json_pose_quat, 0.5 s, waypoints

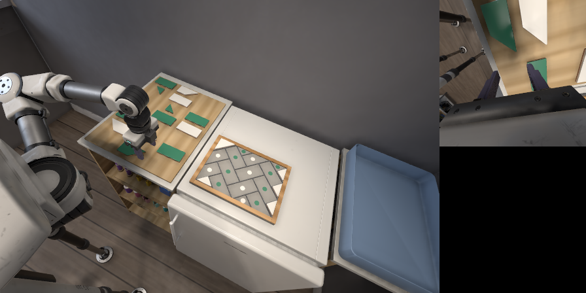R 507 32 921, 1 0 -100, 96 26 1, 58. Base. Camera 302 -382 1537, 52 31 -80, 65 -75 13
{"arm": {"position": [0.507, 0.032, 0.921], "rotation": [0.003, 0.607, 0.795, 0.001], "gripper": 0.058}, "base": [0.000, 0.000, 0.000]}

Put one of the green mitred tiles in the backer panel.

{"arm": {"position": [0.478, 0.111, 0.901], "rotation": [-0.001, 0.607, 0.795, 0.000]}}
